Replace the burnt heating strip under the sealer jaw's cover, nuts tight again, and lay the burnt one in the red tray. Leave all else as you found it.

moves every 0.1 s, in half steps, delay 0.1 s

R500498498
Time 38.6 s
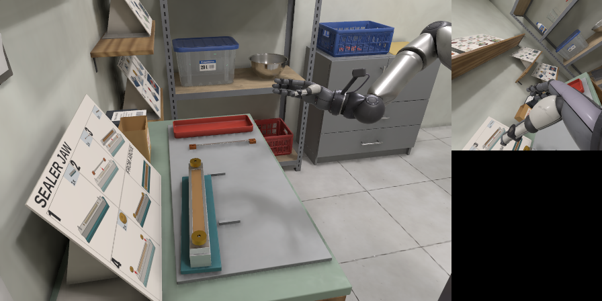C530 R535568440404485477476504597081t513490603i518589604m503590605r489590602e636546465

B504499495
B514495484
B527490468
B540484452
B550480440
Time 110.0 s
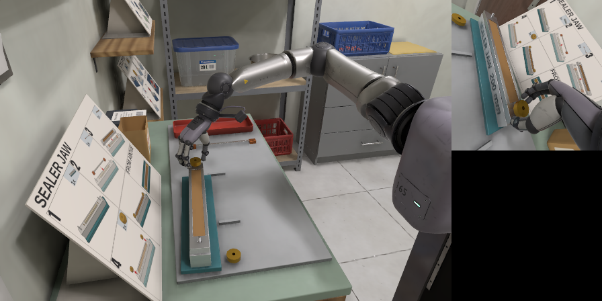C530 R478613430500600500422500438036t513515604i520564605m506563605r492534555e564559471

R502498498502492498500m500495500
R501500496500488500500t500504500i500495500m500495500
R500500498500478500500t500504500i500496500m500496500
R500500498500462500500
R502498500500430500500i500499500m500498499
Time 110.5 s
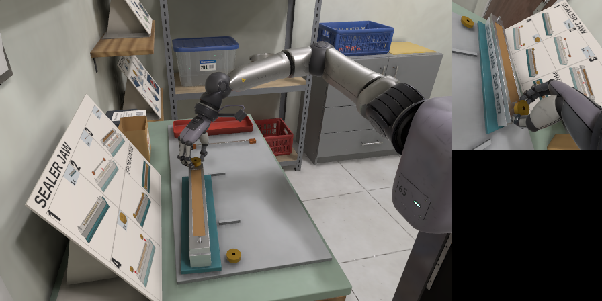C530 R478613430500600501427501431025t513520604i520557605m506557606r492534555e563559471

R502498500500402500500t500511498i500496499m500494498r500500498
R502498500500376500500t501518495i499492498m499490496
R500498498500358500500t501519494i499491497m499489496r500500497
R500498498498348502500t500519494i499488497m499486495
R500498498498344502500r500500498
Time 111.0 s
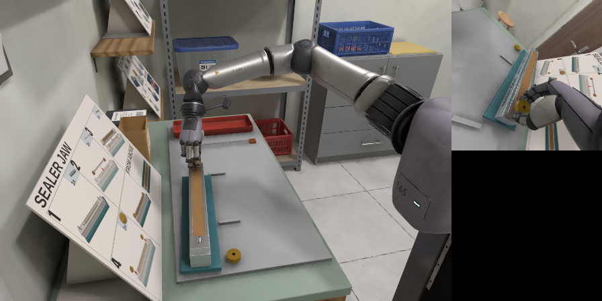C530 R479613430500600502506502400021t514523604i520556605m505557605r492534553e546555460

R500498498498342500500r500500498
R500498498500342500500t499518494i498491497r500500498
R500498498500342500500t499515496i498493498m500490497r500500498
R500498498500342500500t498511497i499495499m501492498r500500498
R501498496502342500500t498510497i500496499m501494498r500500498
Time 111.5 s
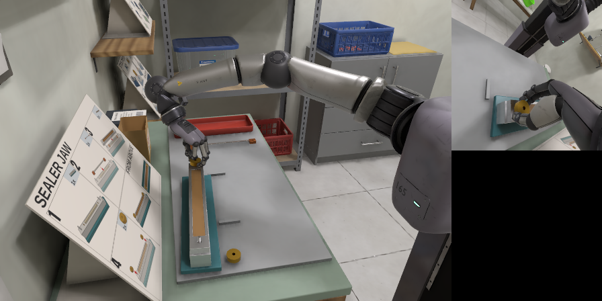C530 R478613430499600499592501462021t514522605i520555605m505556606r492534550e528558440

R499498496504342501500t498509498i500497499r500501498e489456452
R499498496504342501500t497507498i499498499m500496498e504438470
R498496498504342501500
R500498498502342500500t497511497i499495499m499493498r500501499
R500496498502342500500t498517495i499492498m499490497
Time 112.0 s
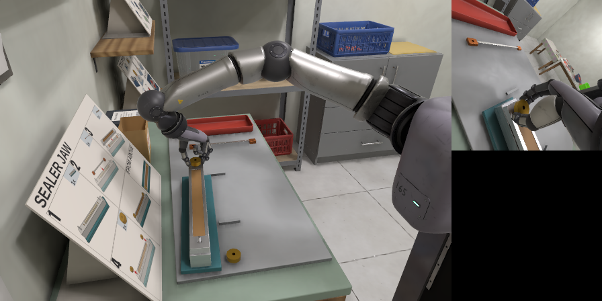C530 R478613430500600499582501557023t514521604i520556605m506557605r492535548e528550434

R502496498500342502500t499520494i499490498m499488496
R503496496500342502500i499490497
R503496496500342502500r500501500
R503498496500340502500t498518495i499492498
R503498496500340502500t498516495i499494498m500491496
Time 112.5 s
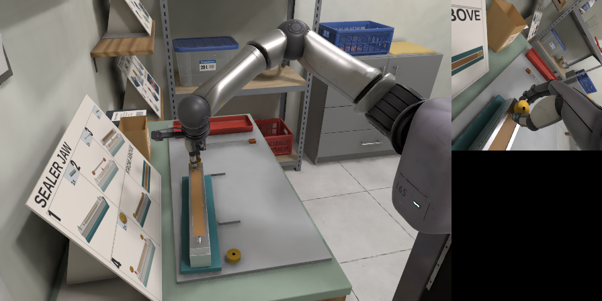C530 R478613430501600499474501597021t513521604i520554605m505556605r492536547e541540448

R505498495500340502500t498514496i499496499m500493497
R505498495500344502500t497511497i499498499m501494498e603566610
R505498495499348504500t497509498m501495499
R505496497499372504500
R503496496499416506500t497512497i499496499m499493498
